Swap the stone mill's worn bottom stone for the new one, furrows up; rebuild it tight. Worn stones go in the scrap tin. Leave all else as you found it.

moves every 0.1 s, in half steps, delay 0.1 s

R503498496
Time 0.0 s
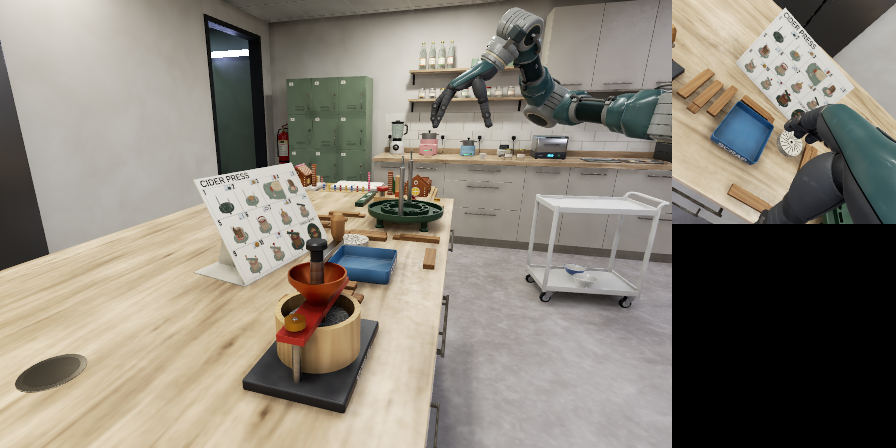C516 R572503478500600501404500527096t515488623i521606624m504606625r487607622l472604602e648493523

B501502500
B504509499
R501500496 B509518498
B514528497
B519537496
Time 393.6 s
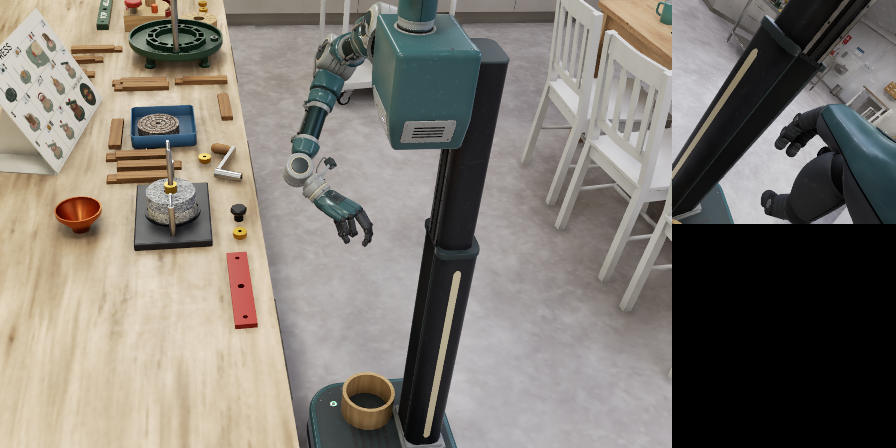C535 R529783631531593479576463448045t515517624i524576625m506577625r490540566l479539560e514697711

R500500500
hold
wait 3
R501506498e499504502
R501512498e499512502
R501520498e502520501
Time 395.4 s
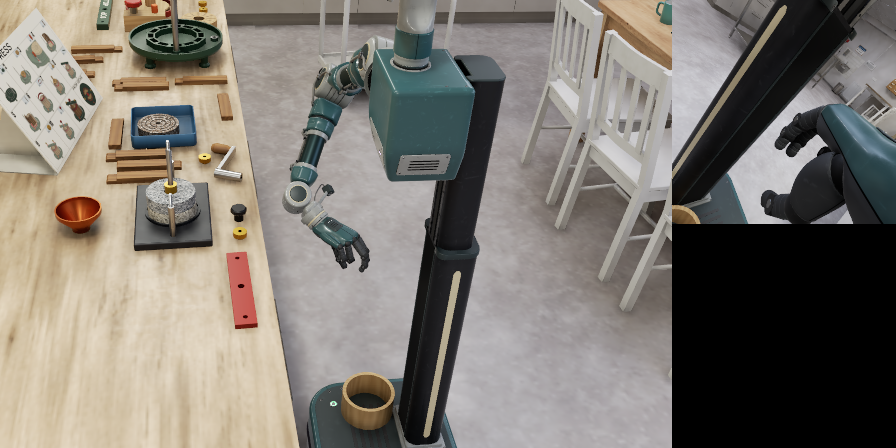C535 R529804632531593479576463448045t515517624i524576625m506577625r490540566l479539560e514717710

R501540498e500540503
R501542498e502542501
R501544498e502542501
R501544498e502542501
R501542498e500540503
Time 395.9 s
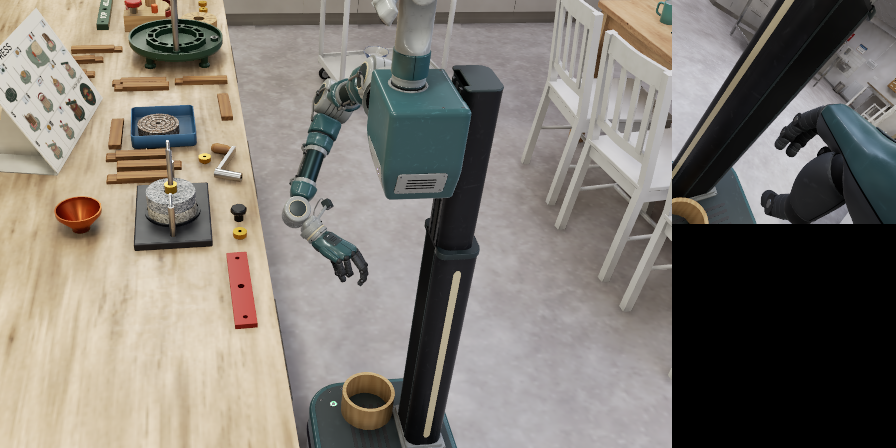C535 R529815632531593479576463448045t515517624i524576625m506577625r490540566l479539560e514728710

R501540498e500540503
R501544498e502542501
R501544498e502542501
R501542498e502542501
R501540498e500540503
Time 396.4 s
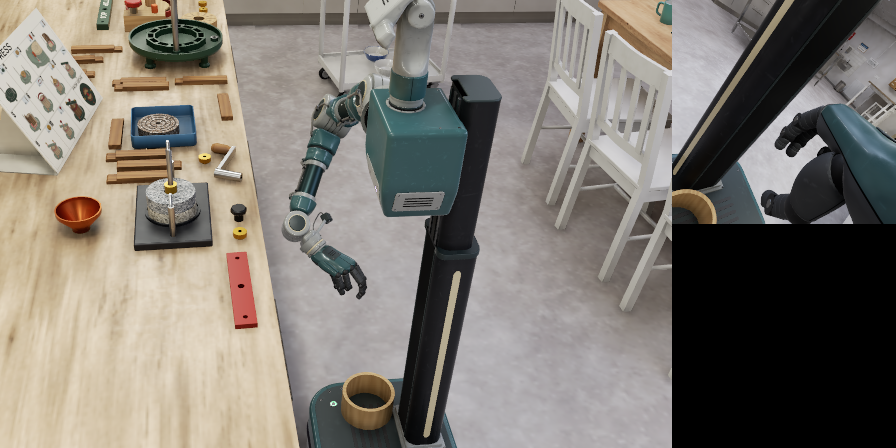C535 R529826631531593479576463448045t515517624i524576625m506577625r490540566l479539560e514739710

R501542498e500540503
R501542498e500540503
R500542500e500542503
R500546500e502544501
R501546498e502544501
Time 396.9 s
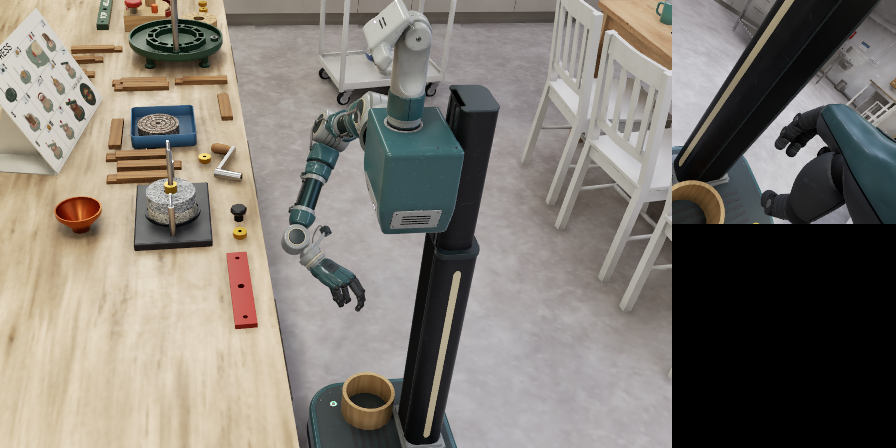C535 R529837632531593479577463448045t515517624i524576625m506577625r490540566l479539560e514750710

R503542500e502542501
R501544498e502542501
R501544498e500542500
R501542498e500542500
R501538498e500540503
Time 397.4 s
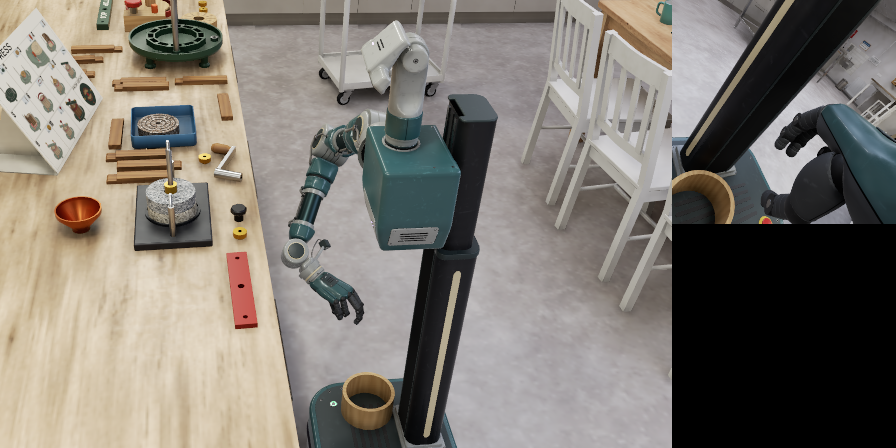C535 R529849631531593479576463448045t515517624i524576625m506577625r490540566l479539560e514761710

R501542498e500542503
R501544498e500544503
R500548500e502546501
R500546500e502544501
R501546498e500544500
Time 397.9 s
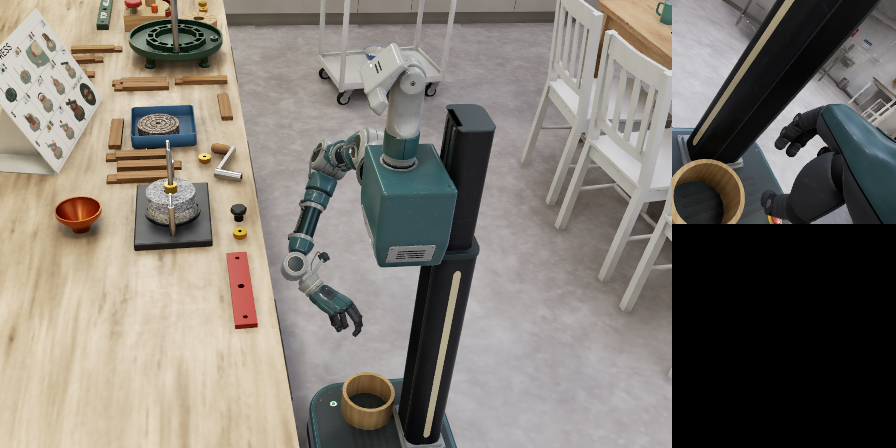C535 R529860632531593479577463448045t515517624i524576625m506577625r490540566l479539560e514772710

R501544498e500544500
R501544498e502544501
R501544498e502544501
R501544498e500542503
R500544500e499542502
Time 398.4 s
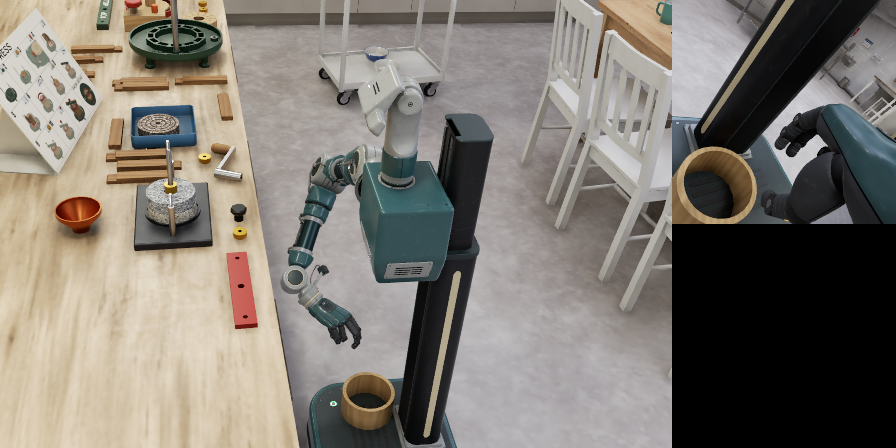C535 R529871631531593479576463448045t515517624i524576625m506577625r490540566l479539560e514784710

R500542500e500542503
R501538498e502540504
R503532500e500538506
R503526500e500528506
R501518498e500518503
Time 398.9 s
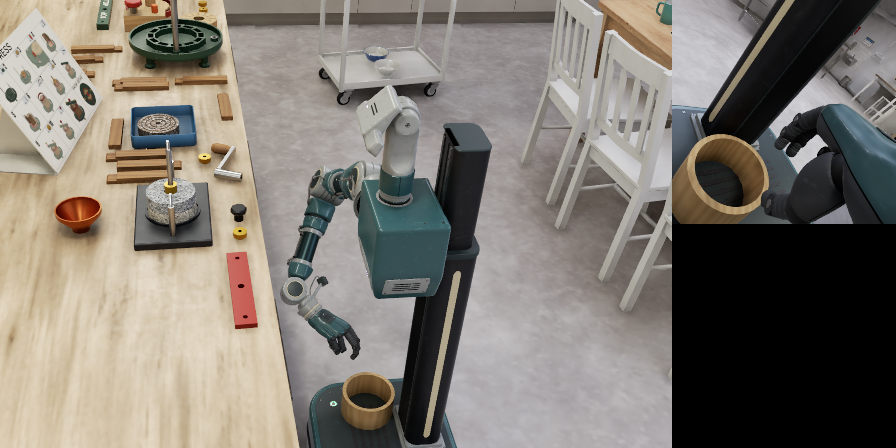C535 R529881632531593479576463448045t515517624i524576625m506577625r490540566l479539560e514794711

R500512497
hold
hold
hold
R504514501t500504500i500497500m500497500
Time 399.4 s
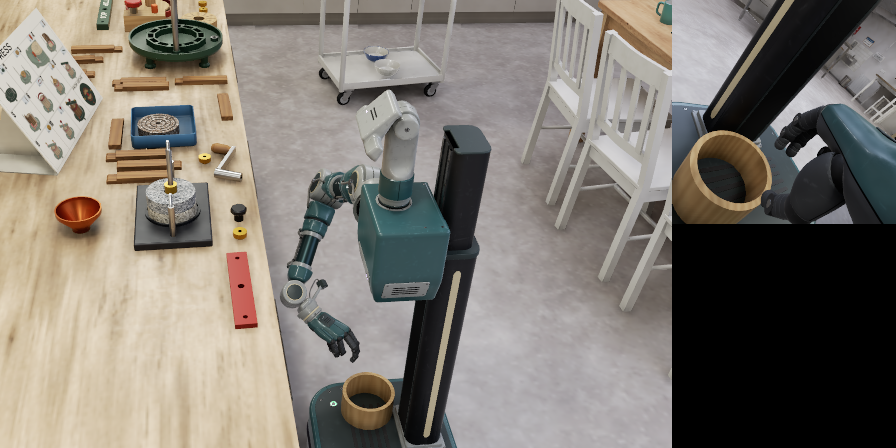C535 R529883631531593479576463448045t515517624i524576625m506577625r490540566l479539560e514797711

R505528504t501510499i499495500m500495499l500500499
R508548506t500502500i500498500m500498500l501500500
R509562508500502500500t500508499i500496500m500495499
R512568508t499497500i500501500m500501500
R511566509m500501500
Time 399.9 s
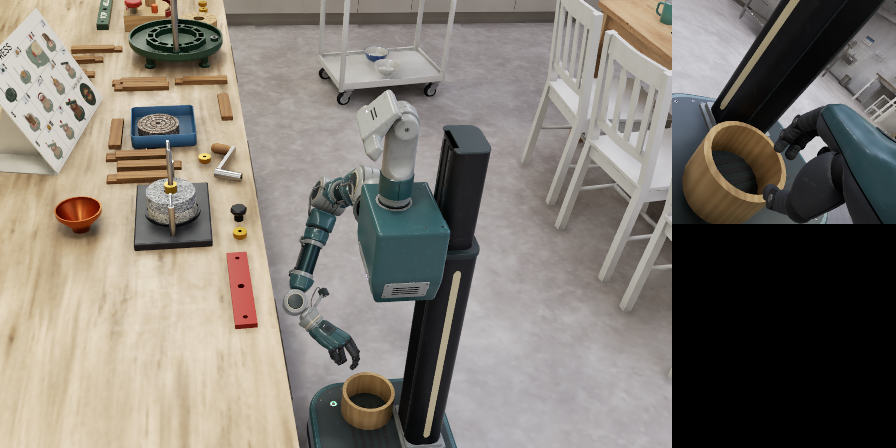C535 R530893633531593479576462447033t515524624i524572625m506572625r490540566l479539559e515801708

R508552506t500496501i500502500
R506536505
R503516500
hold
R500500500
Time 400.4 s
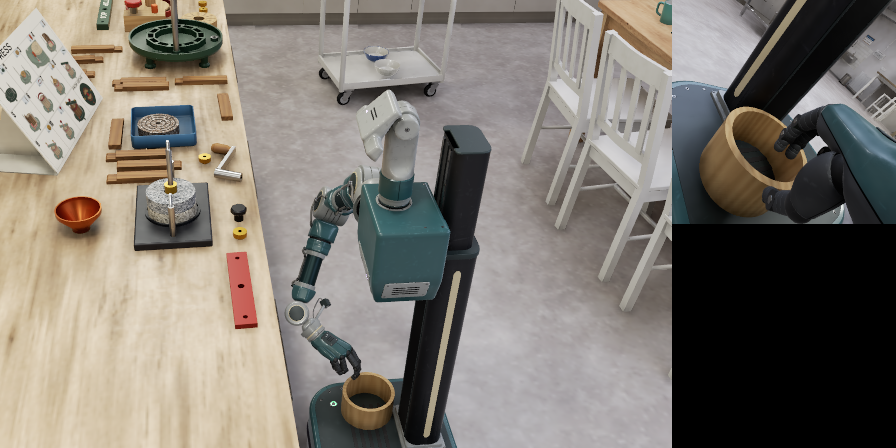C535 R532903634531593478576462447038t515520625i524573625m506574625r490540566l479539559e517807704

hold
R500504500
R503516500
R504530501
R504538501
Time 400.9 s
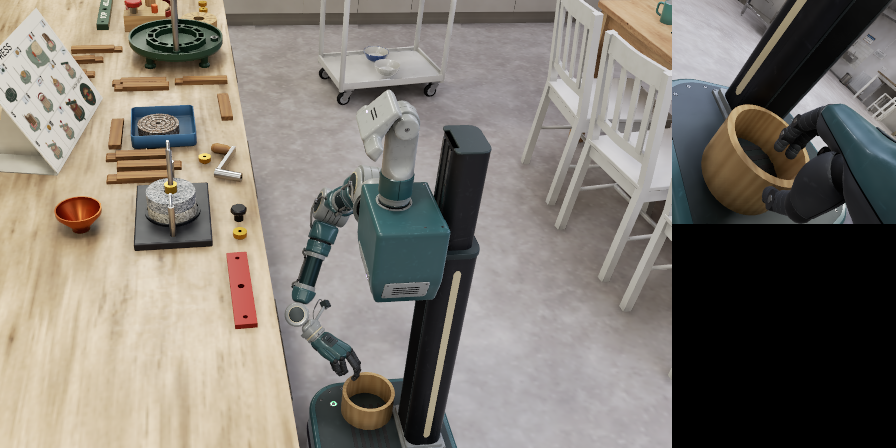C535 R532905635531593479576462447038t515520625i524573625m506574625r490540566l479539559e517808703

R503540500
R501534498
R501526498
R500514500
R500506500
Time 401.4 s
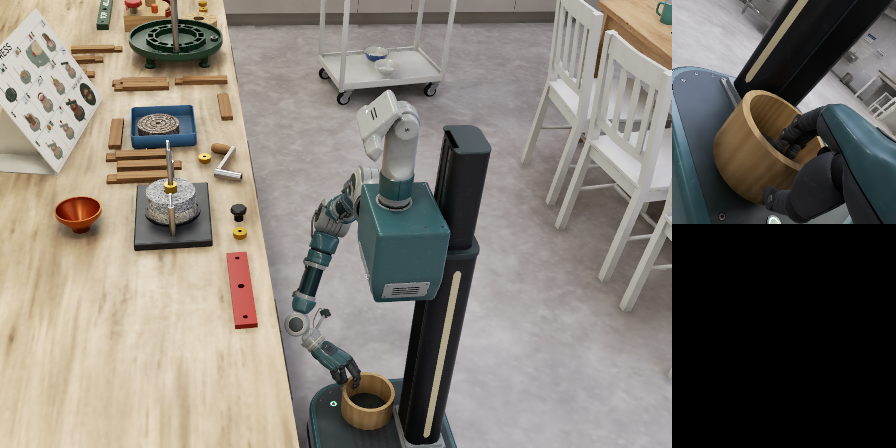C535 R533913635531593479576462447038t515520625i524573625m506574625r490540566l479539559e518814698

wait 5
R500500500
hold
hold
Rt500506500i500495500m500495500
hold
Rt500506500i500495500
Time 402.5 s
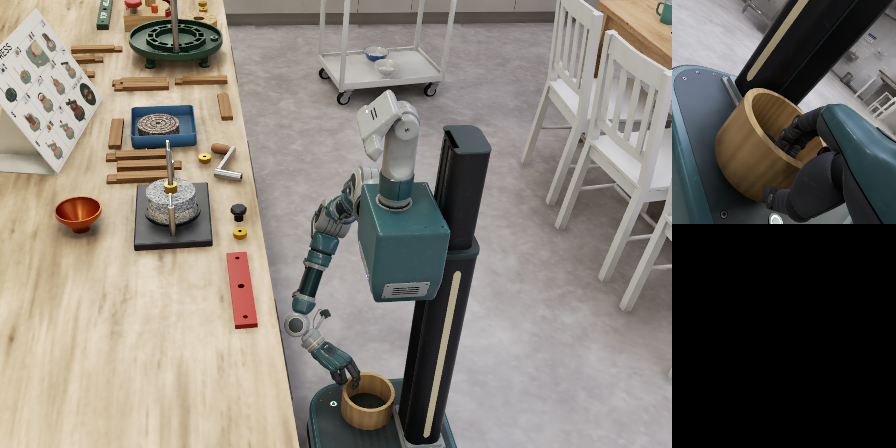C535 R532914635531593479576462447033t515523625i524571625m506571625r490540566l479539559e518814698

Rt500505500i500495500m500495500
Rt500505500i500495500
Rt500505500i500495500m500495500
Rt500504500i500495500m500495500
Rt500505500i500495500m500495500
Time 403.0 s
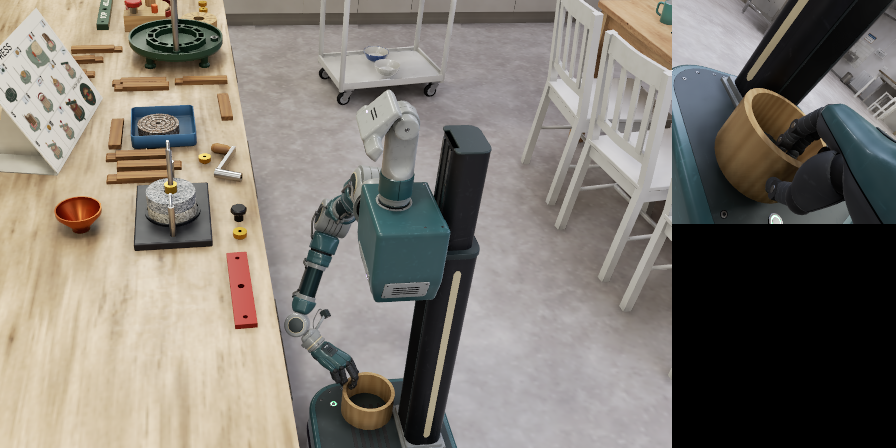C535 R532914635531593479576462447018t515531625i524563625m506564625r490540566l479539559e518814698

Rt500505500i500495500m500495500
Rt500505500i500500499m500501500
Rt500505500i500501500m500501500
Rt500507497i499495498m500495498
Rt502523489i498485495m499486494r500501498l500501498
Rt505537479i496476491m499479490r500500497l500500497
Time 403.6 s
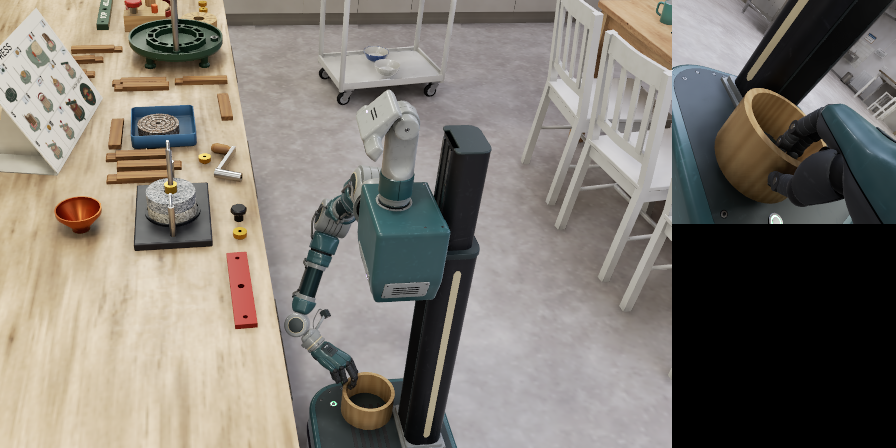C535 R532914635531593479576462447009t515537625i524562626m506562625r490540566l479539559e518814698

Rt507541475i496476489m499478488
Rr500500497l500500497
Rt506540475r500500497
Ri498476489l501501498
Ri499475488m501481489r500500497l501501498
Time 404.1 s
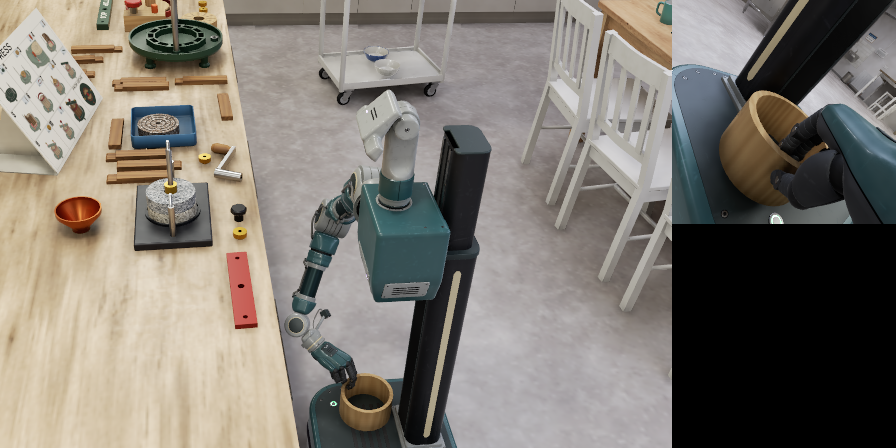C535 R533914635531593479576463447004t514539623i520559625m504558625r491540561l479539555e518814698

R500492500e492494506
R497480503t506539476r499501497l500500498
R492464506
R487450515i495476489m496479488l500501498
R479440522
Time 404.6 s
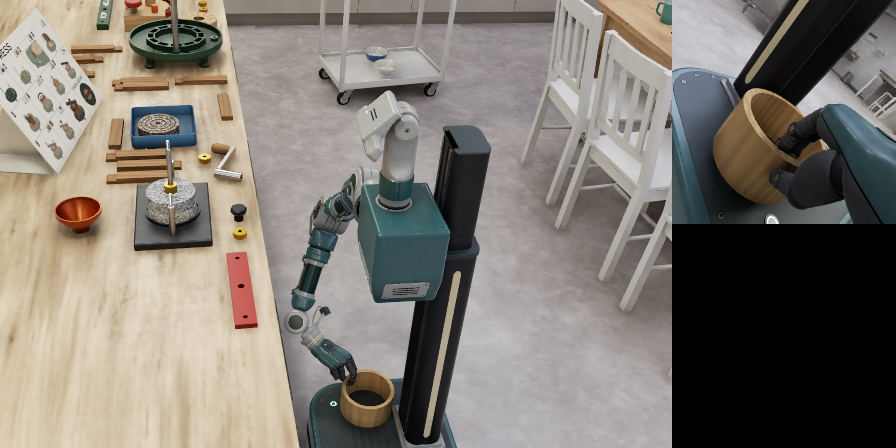C535 R532910635530593479576463447004t516539623i524559625m508559625r490541558l479540553e517811700

R474436530m496479488r500501499l500501499
R471434534
R470434535
R470434535r500501499
R469434534
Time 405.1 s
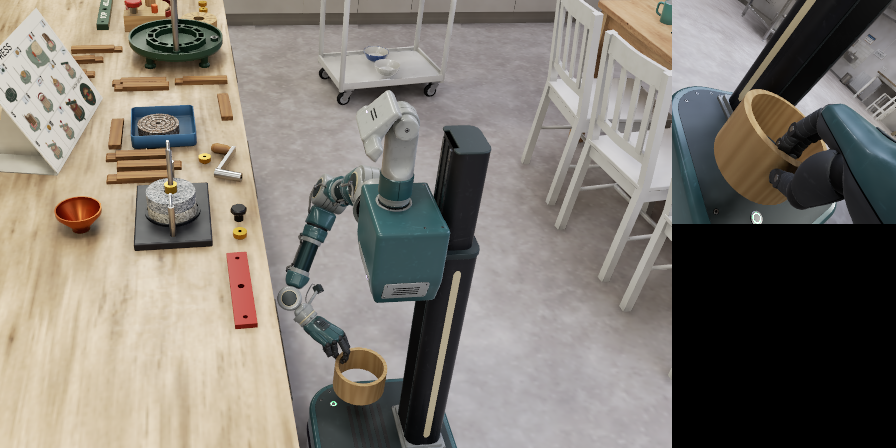C535 R524893644530593479576463447004t516539623i524559626m508559625r490541557l478541551e516797712

R473440532
R479452524
R489468517
hold
hold
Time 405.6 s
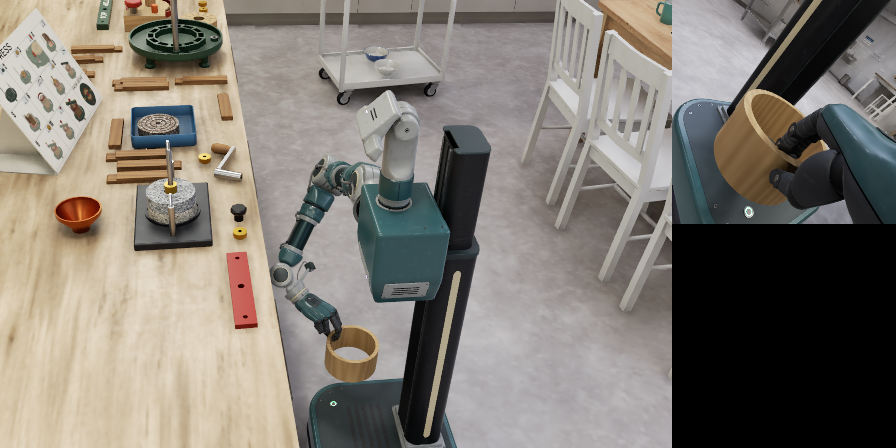C535 R519882650530593479576463447004t516539623i524559626m508559625r490542556l478541551e516789717

R500500497
R500500497498500499500
hold
hold
R502496501
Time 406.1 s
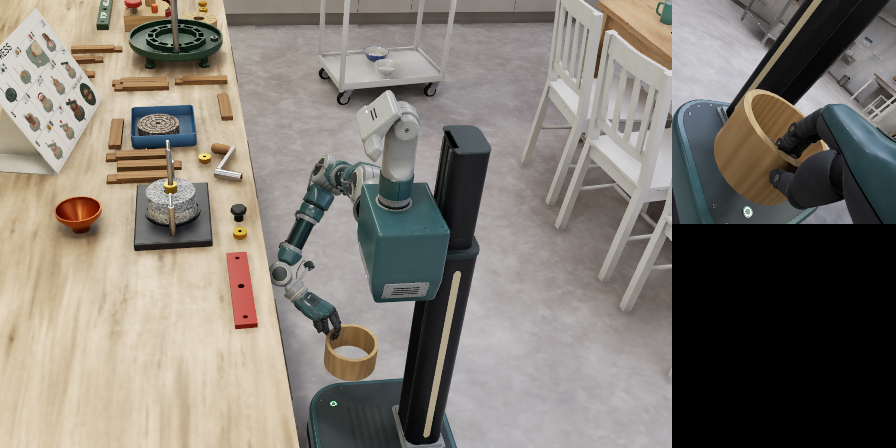C535 R519881650531593478576462447004t516539623i524559626m508559625r490542556l478541551e516789716

R502492501e494488500
R500484500e494482500
R500478497e497478500
R501470498e500474500
R503464500t506538477m497478487r500501500e500464500
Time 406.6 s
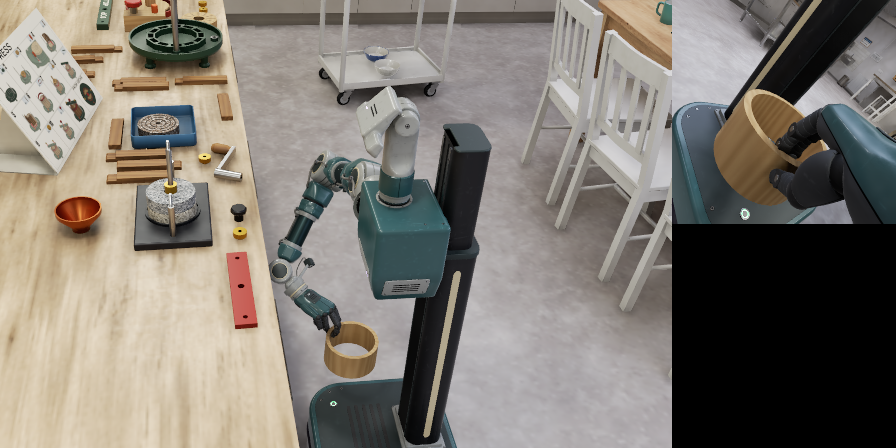C535 R519878650531593478576463447004t516539623i524559626m508559625r490542556l478541551e515786717

R500458500e500458500
R501452498e502454501
R501446498e502450504
R501448498e502452504
R500454500e502456501
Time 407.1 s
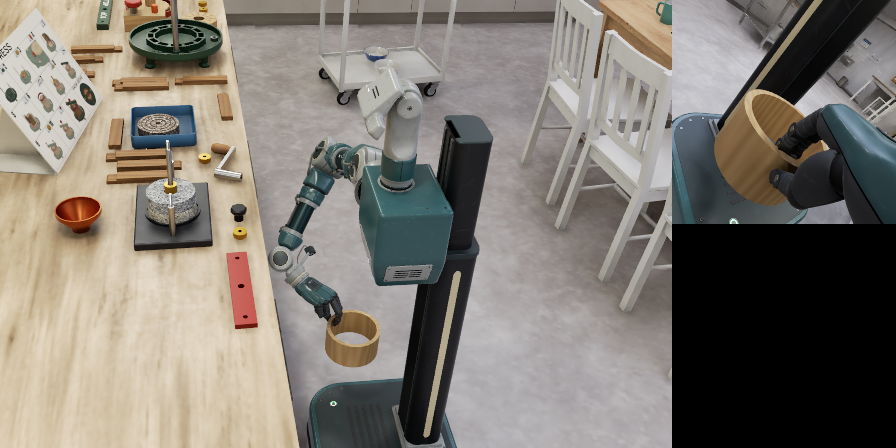C535 R519866650531593478576463447004t516539623i524559626m507559625r490543556l478541551e515775717

R500454500e500456500
R501454498e500456500
R501454498e500456500
R501456498e500456500
R501454498e502454501
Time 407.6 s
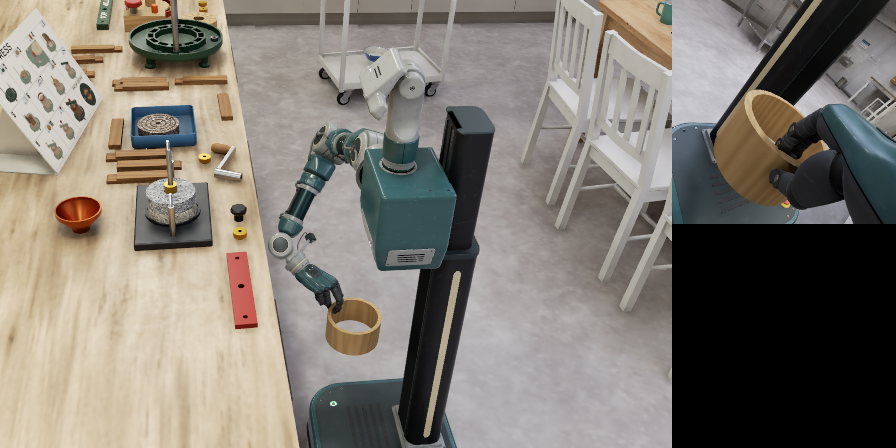C535 R519855650531593478576463447004t516539623i524559626m507559625r490543556l478541551e515764717

R501456498e500456500
R501454498e502454501
R500454500e500456500
R500456500e500456500
R501454498e502456501
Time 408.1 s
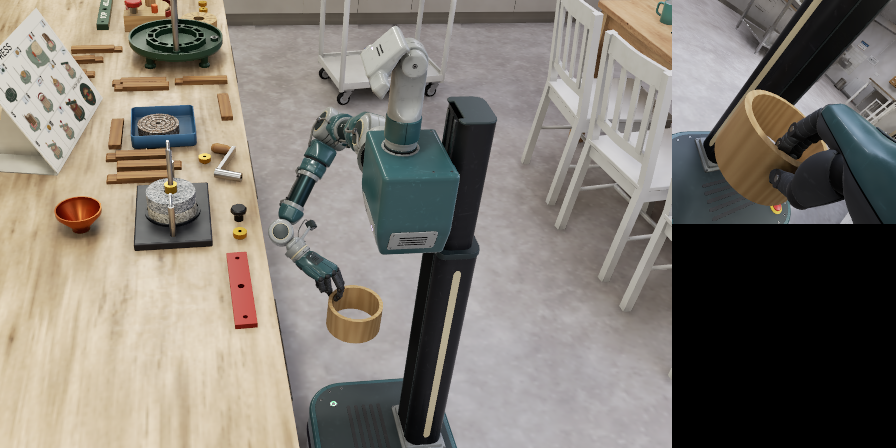C535 R518844650531593478576463447004t516539623i524559626m507559625r490543556l478541551e515752717

R501454498e502456501
R503454500e502456501
R503456500e500456500
R501456498e500456500
R501456498e500458500
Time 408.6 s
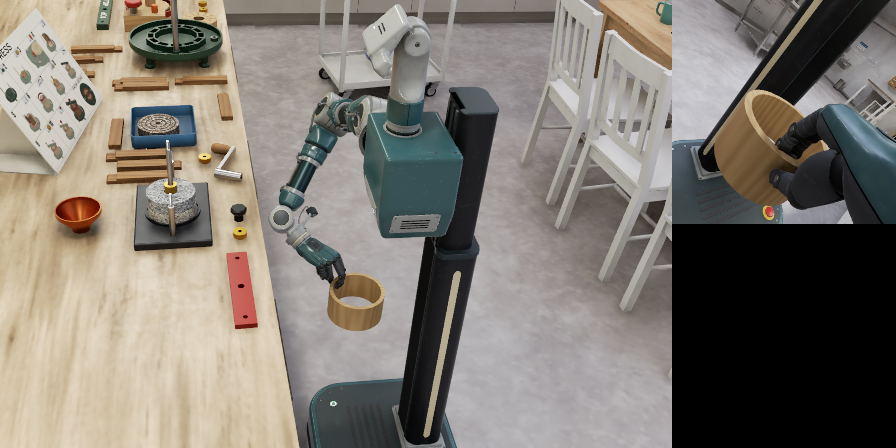C535 R519833650531593478576463447004t516539623i524559626m507559625r490543556l478541551e515741717

R501456498e500458500
R501456498e500458500
R501458498e500458500
R501458498e500458500
R501454498e502456501
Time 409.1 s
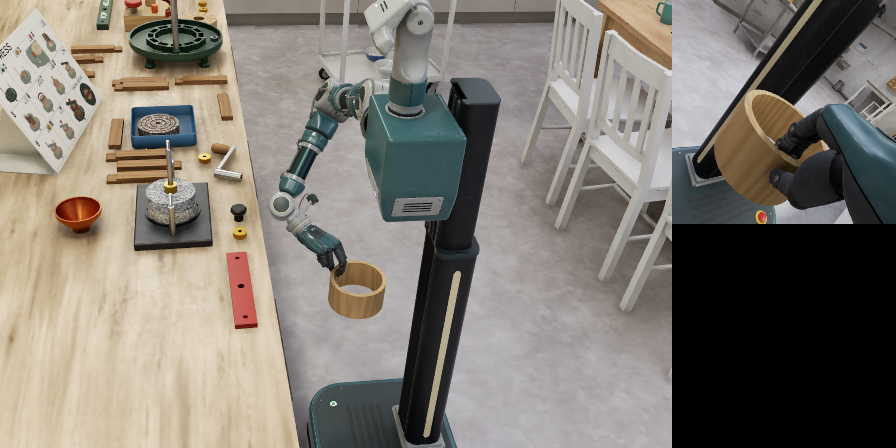C535 R519822650531593478576463447004t516539623i524559626m507559625r490543556l478541551e515731717

R501454498e502456501
R501458498e500458500
R501456498e500458500
R501458498e500458500
R501456498t506538478i495476488m498477486e500456500
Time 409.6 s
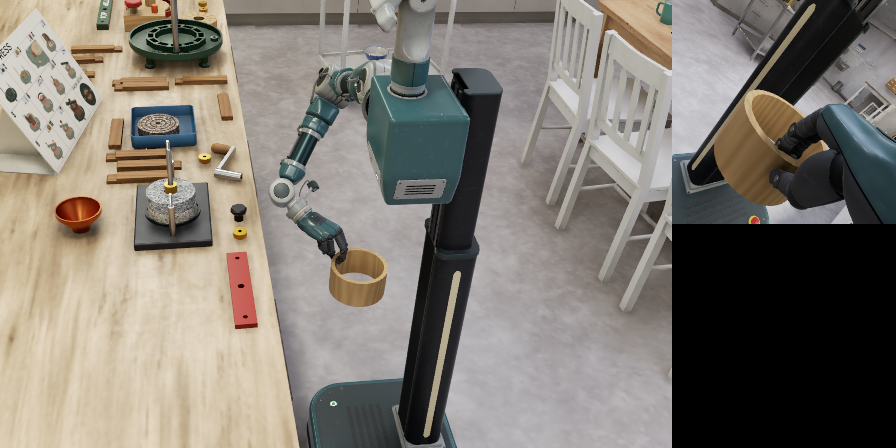C535 R518811650531593478576463447004t516539623i524559626m507559625r490543556l478541551e515720717

R501454498e500454500
R501450498e502452501
R501452498e502454501
R501456498i494478489m499478486e502456501
R501456498e500456500
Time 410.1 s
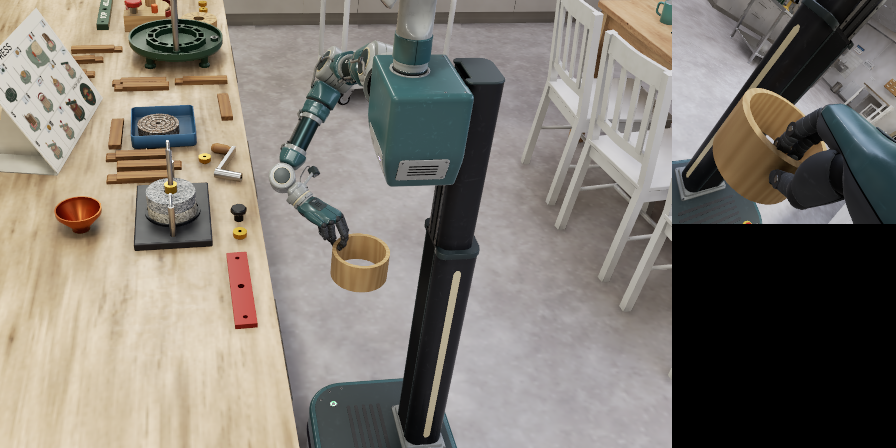C535 R519800650531593478576463447005t515539623i526558625m506559625r490543556l478541551e515709717

R501454498e500454500
R501452498t507538478i497475488e500452500
R501456498e500456500
R503462500e501460498
R501470498e500468497
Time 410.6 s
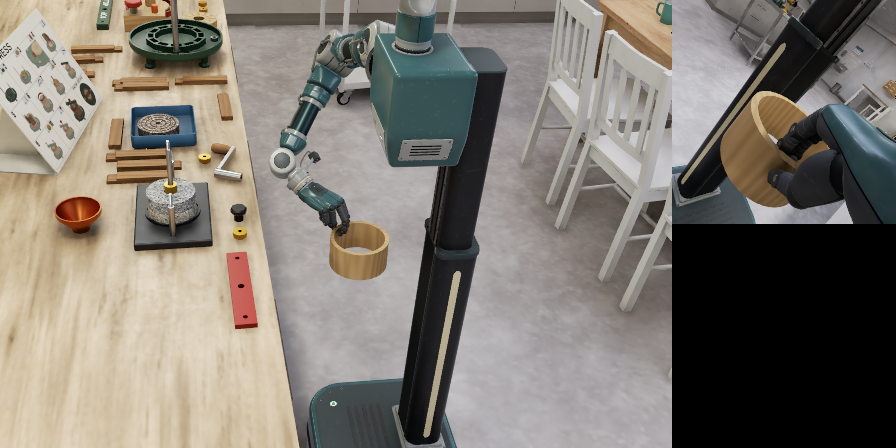C535 R518789650531593478576463447004t517539624i523559625m506557624r490543556l478541551e515697717

R501476498e500474497
R503484497t504538478m498480488
hold
hold
hold
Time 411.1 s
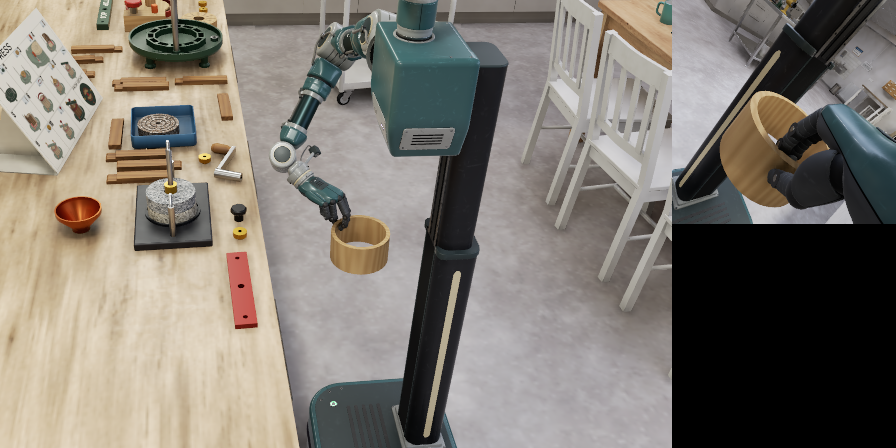C535 R519785650531593478576463447004t517539624i523559625m507557624r490543556l478541551e515692716

hold
R497476500498502499500
R493454502500504497500
R488426505500506497500t503538478i496476488
R485410505500506497500
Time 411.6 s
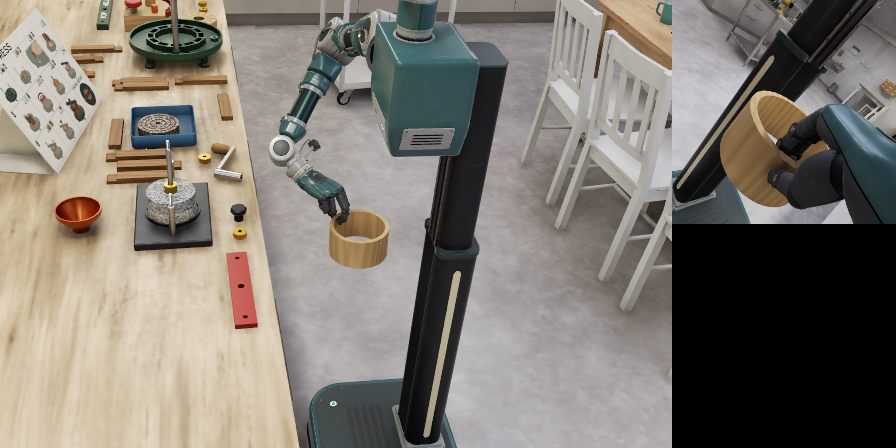C535 R517780651531593478575462446004t517539624i523559625m507557624r490543556l478541551e515690718

R482398509500508497500
R484396507500508497500
R484396507500508497500
R482396506500508497500
R482398506498508496500
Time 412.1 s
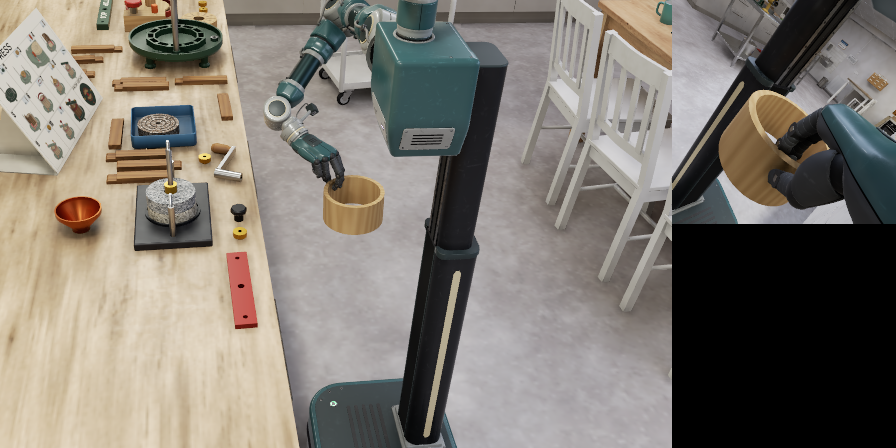C535 R512752653530592476570461440004t517539624i524559625m507557624r490543556l478541551e519668725

R478398505498508496500
R473400501500510497500
R466402497500512497500
R457408492500512497500
R446414486500514497500
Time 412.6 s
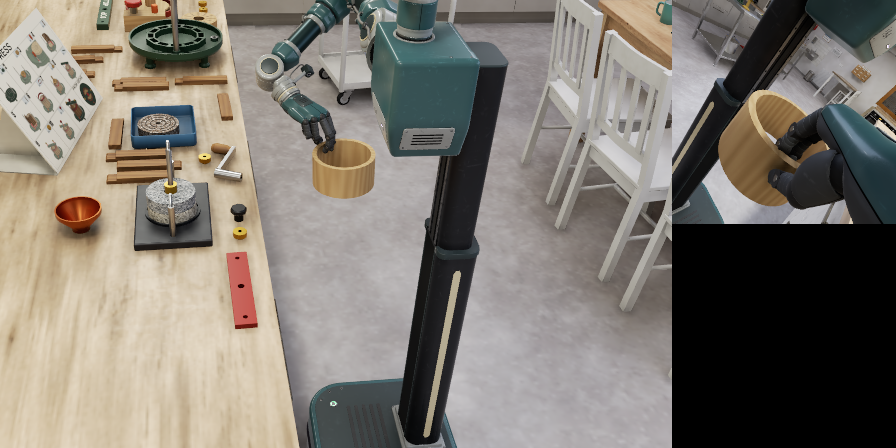C535 R505729654530592474564460435004t517539624i524559625m507557624r490543556l478541551e523656727

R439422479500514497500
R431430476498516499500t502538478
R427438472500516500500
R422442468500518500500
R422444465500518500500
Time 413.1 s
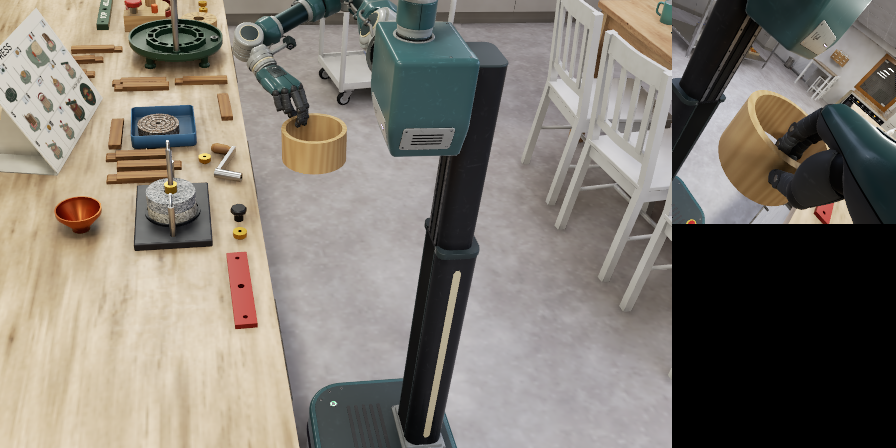C535 R488710648526592470555460426004t516539623i524559625m507558625r490543556l478541551e521657727

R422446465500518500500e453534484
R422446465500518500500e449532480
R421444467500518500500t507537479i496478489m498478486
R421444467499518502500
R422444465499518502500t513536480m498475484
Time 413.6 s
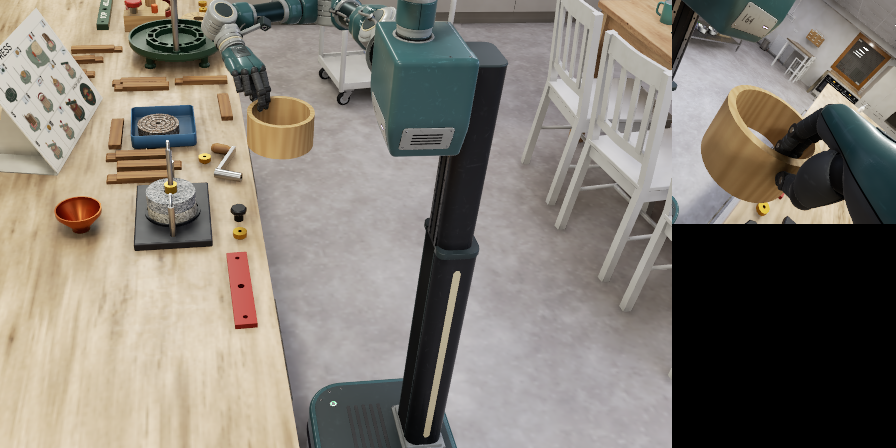C535 R467696640522592466542460419003t508540622i522556624m506560626r490543556l478541551e509667722

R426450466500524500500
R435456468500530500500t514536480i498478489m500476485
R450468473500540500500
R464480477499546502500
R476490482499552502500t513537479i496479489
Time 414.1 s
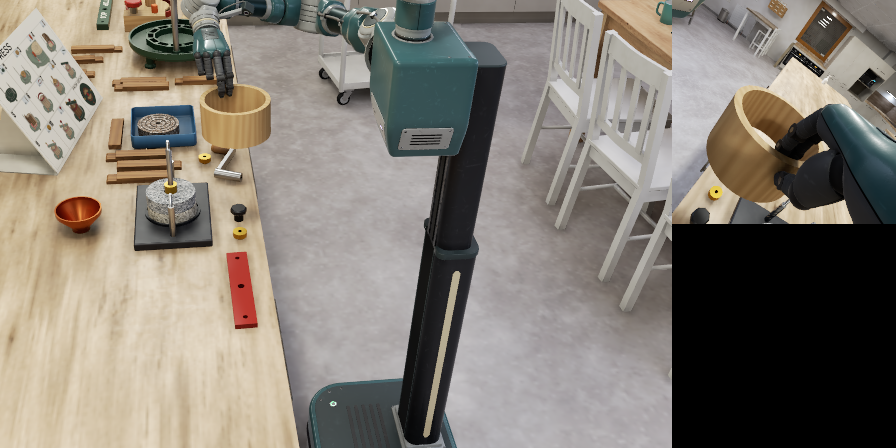C535 R449686632513592462520460410003t510540623i523556625m505560626r490543556l478541551e498671717

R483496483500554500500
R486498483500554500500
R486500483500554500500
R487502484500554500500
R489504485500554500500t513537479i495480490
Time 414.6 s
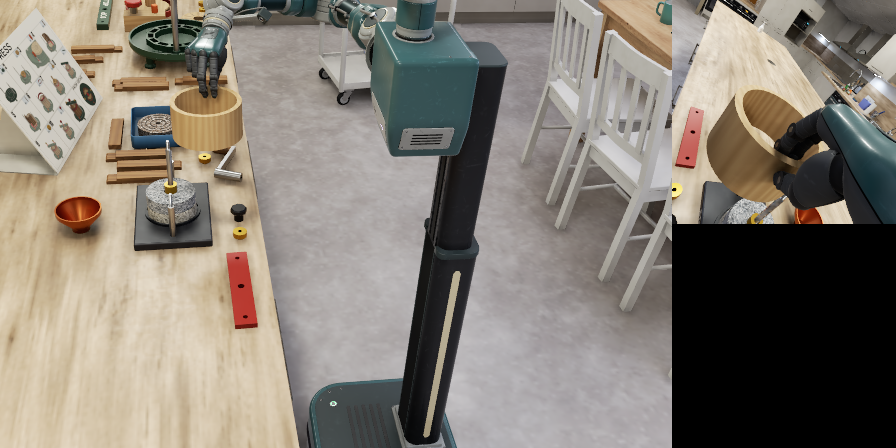C535 R443685629494592461477460411003t511540623i524556625m505560626r490543556l478541551e508665722

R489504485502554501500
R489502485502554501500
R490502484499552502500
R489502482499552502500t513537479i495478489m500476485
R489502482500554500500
